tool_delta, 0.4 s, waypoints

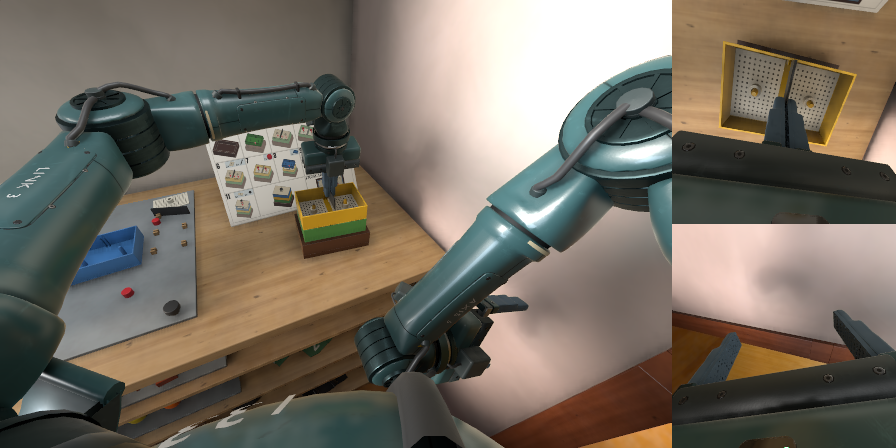R 249 395 184, 91 33 25, 24 -91 33, 110. L -15 340 495, -4 99 15, 96 0 27, 1. Base. Camera 487, 0 67 74, 100 0 0

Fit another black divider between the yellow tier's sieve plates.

L496500514500511500499 B500500500
